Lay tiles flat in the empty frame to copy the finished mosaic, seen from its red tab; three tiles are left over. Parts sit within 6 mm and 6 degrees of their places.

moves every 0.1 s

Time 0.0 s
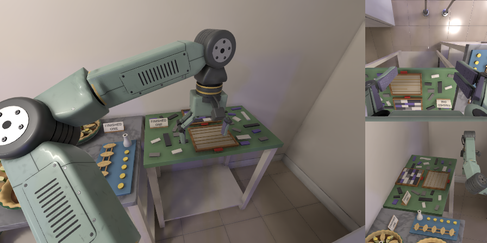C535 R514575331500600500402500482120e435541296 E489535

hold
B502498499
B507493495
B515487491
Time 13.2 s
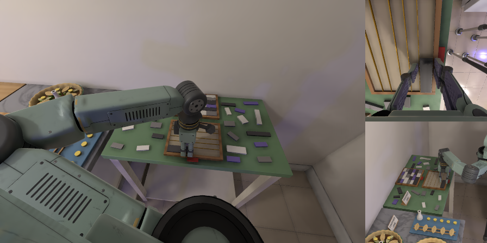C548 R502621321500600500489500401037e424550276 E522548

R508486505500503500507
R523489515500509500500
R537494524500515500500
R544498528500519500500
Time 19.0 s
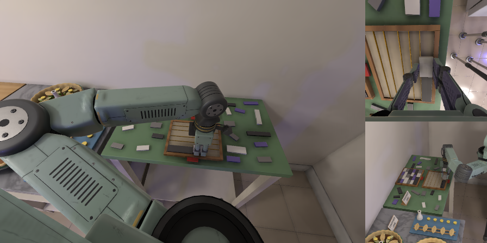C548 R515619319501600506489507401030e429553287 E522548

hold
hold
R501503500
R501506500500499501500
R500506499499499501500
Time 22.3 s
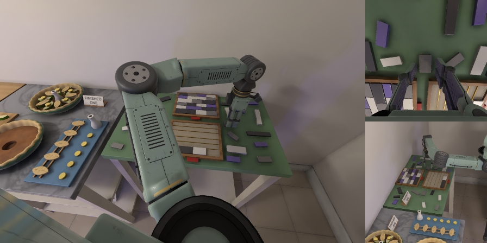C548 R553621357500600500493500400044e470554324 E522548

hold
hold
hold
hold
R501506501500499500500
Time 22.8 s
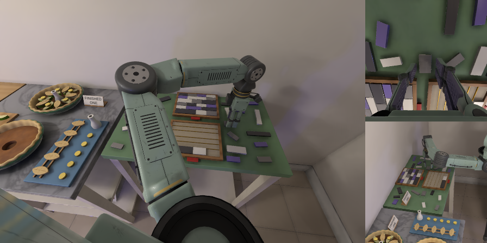C548 R553621357500600500494500400044e470554324 E522548

R501512502
R501511502
R500505501
R499501500
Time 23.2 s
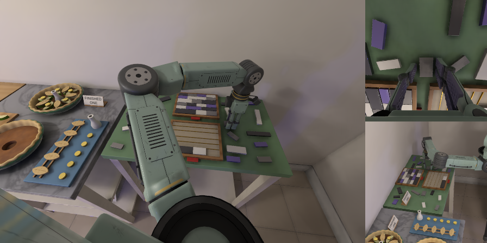C548 R554625358500600500494500400044e470556325 E522548

hold
hold
hold
R500500500500500500480
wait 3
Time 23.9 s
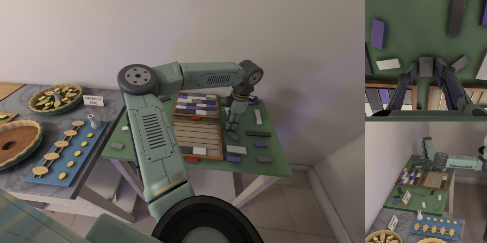C548 R554625358500600500494500400042e470556325 E522548

hold
hold
hold
hold
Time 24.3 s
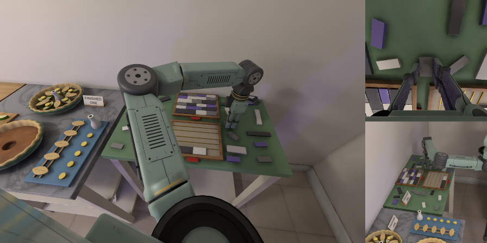C548 R554625358500600500494500400030e470556325 E522548

R500495500
R500486500500500500493
R497479494500500500504
R490478484501500500500
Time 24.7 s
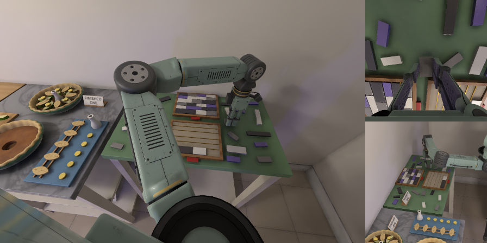C548 R553619356500600500494500400030e469554323 E522548

R484482474501501500500
R479491467501502500500
R477498464
R476500462501501500500e469505482
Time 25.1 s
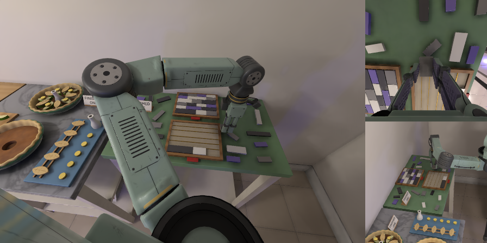C548 R543615342500600503493503400030e458549316 E522548

R475500462501501500500e468514483
R476500462501501500500e470510481
R477501464501502500500
R478502466
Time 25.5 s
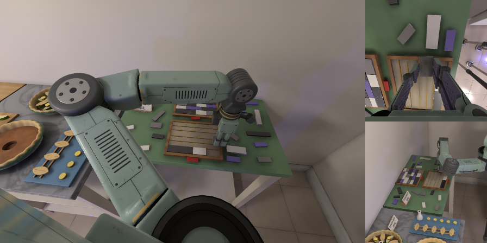C548 R533616326501600506490506401030e445553307 E522548

R482505471500501500500
R487508479
R492509487500501500500
R496507495
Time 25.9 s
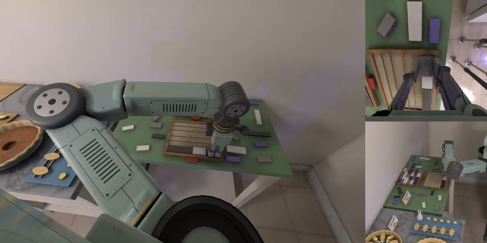C548 R528619318501600506489507401030e438554301 E522548

R499504499
hold
hold
hold
R500503500
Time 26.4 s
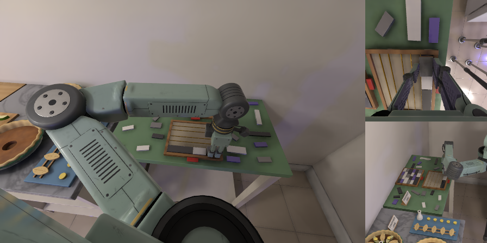C548 R528620318501600506489506401030e438555301 E522548

R499506500
R499505499
R500503499499500500500
R500503500496500501500
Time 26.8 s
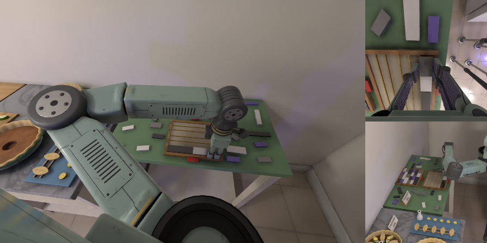C548 R528622318501600505489505401030e438556301 E522548

R500503501494500501500
hold
R500501500499500500500
hold
hold
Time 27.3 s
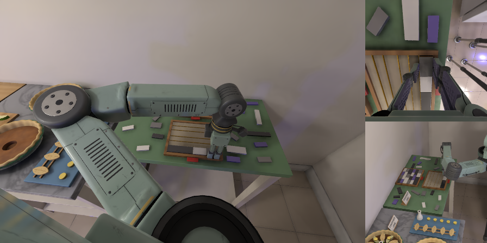C548 R527622318500600500489500401030e438556302 E522548

R500501500500500500510
R500501500500500500507
hold
hold
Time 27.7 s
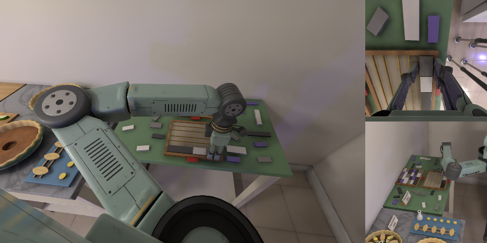C548 R527622318500600500489500401037e439556302 E522548

R500496499
R500489500
R504486509500504500500
R511489525500513500500
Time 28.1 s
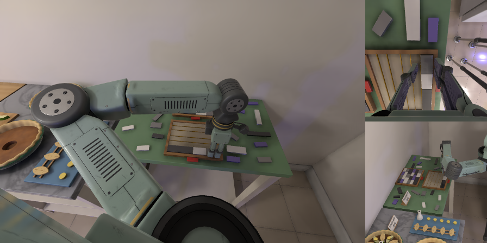C548 R528618319500600500486500401037e439555303 E522548

R518494538500521500500
R522498545500526500500
R523500547501529500500
R522500547501530500500
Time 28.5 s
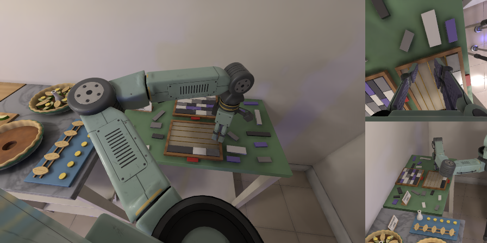C548 R536617335500600499457499410037e450559313 E522548

R522500548501530500500
R522501547501529500500
R523500549501530500500
R523500549501530500500
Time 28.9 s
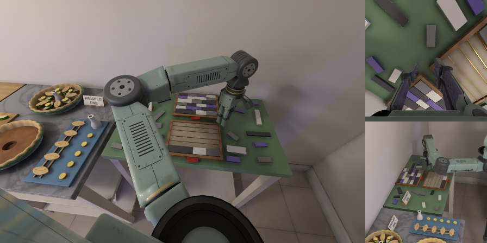C548 R546617358500600499419499441037e463563323 E522548

R521502546501530500500
R520503543501530500500
R516506535501527500500
R510510523501520500500
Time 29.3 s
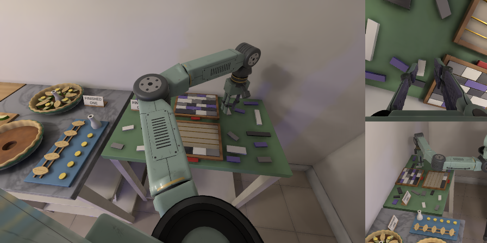C548 R555618375500600499402499480037e478566330 E522548

R505511513502513499500
R502507505501506499500
R501504501501502500500
hold
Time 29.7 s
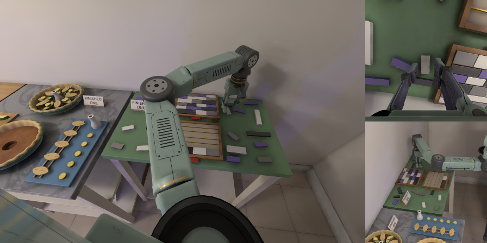C548 R556621379500600500400500493037e480568331 E522548

hold
hold
hold
hold
R500506501
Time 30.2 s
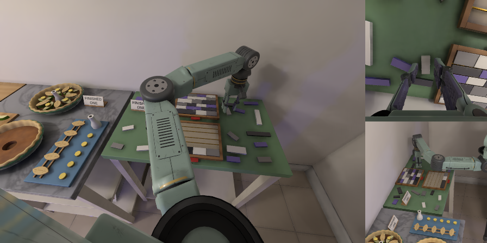C548 R557622379500600500400500493037e480568331 E522548

R501511502
R501511501
R500506500
hold
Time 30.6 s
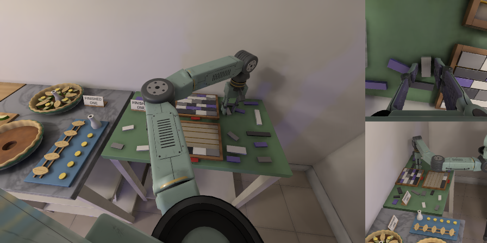C548 R557625379500600500400500493037e480570331 E522548

hold
hold
R500500500500499500478
hold
R500500500500500500500
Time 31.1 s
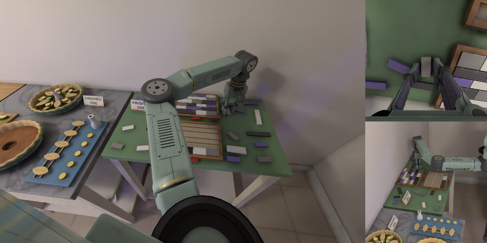C548 R557625379500600500400500492028e480570331 E522548

hold
hold
hold
R500495500
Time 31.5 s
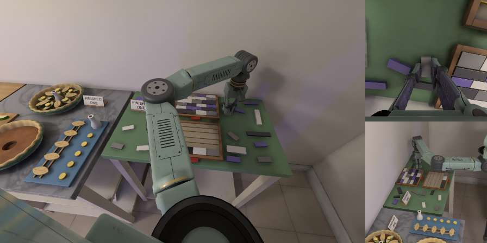C548 R557625379500600500400500492021e480570331 E522548

R500485500500500500493
R494478496500497500504
R484478488500490501500
R473483480499484502500
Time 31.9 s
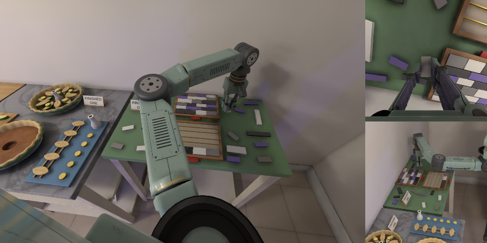C548 R552617376499600501402499482021e477565329 E522548

R466491474499480503500
R462498471498478503500
R461500471498478503500
R461500471498477503500
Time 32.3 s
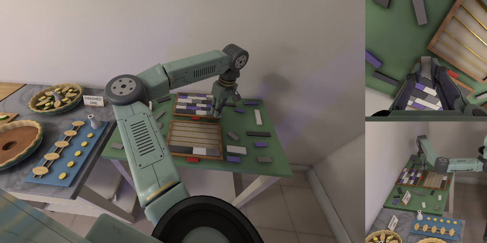C548 R536615364495600498412495452021e462562322 E522548

R461500470497477503500
R461500470497477502500
R460500471497477502500
R460500471497477502500
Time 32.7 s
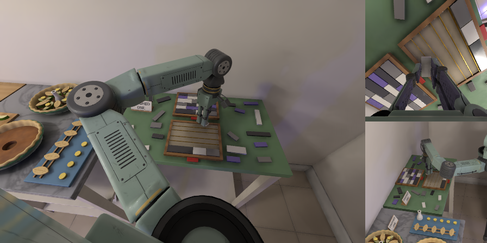C548 R519615351494600493433491426021e447560311 E522548

R461500471497478502500
R461501471497478502500
R460501471496477502500
R462501472496477501500
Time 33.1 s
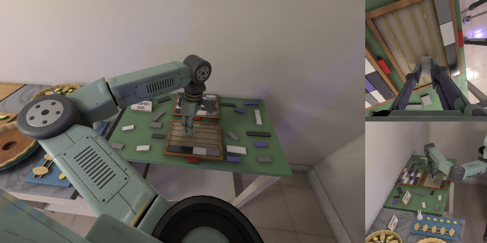C548 R502616339494599487462486409021e433558297 E522548

R464502473496477501500
R470504478497480501500
R479507485497485501500
R488509491498491500500
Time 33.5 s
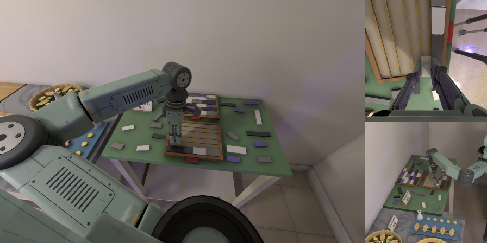C548 R491618331498598482487482402021e425559283 E522548

R494507497499496500500
R498504500
hold
hold
hold
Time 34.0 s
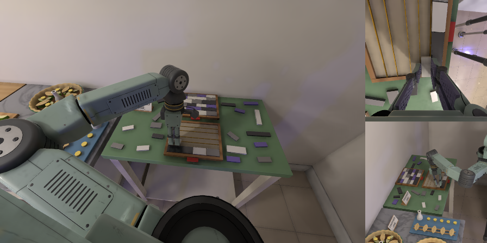C548 R490619330498598482489482402021e424560281 E522548

R501503500
R501506500500499500500
R500506500
R499504500
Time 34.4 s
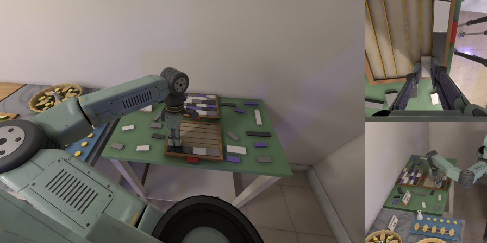C548 R490621330498598482490482402021e424560281 E522548

R499502500
R499502501
hold
hold
hold
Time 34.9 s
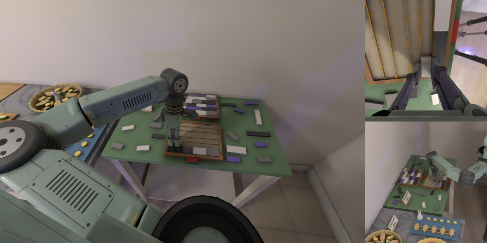C548 R490622331498598482490482402021e424561281 E522548

R500500500500500500510
R500500500500500500507
hold
hold
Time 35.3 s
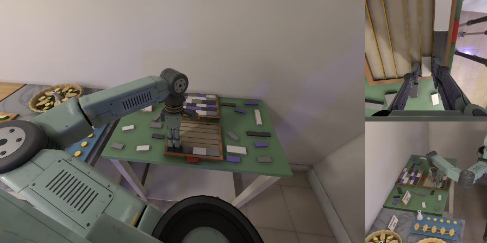C548 R490622331498598482490482402028e423561281 E522548

R500496500
R500488500
R509485506501500500507
R525490516
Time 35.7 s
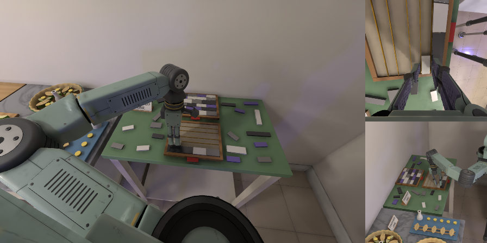C548 R491618332498598482490482402029e425559283 E522548

R538495524502499500500
R544498528503499500500
R545500529503499500500
R546501530503498499500
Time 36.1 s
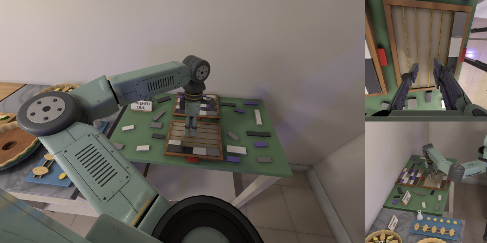C548 R509617343498599485491485402035e436557300 E522548

R548500531503498499500
R547500530503499500500
R547500530504499500500
R547500530504499499500
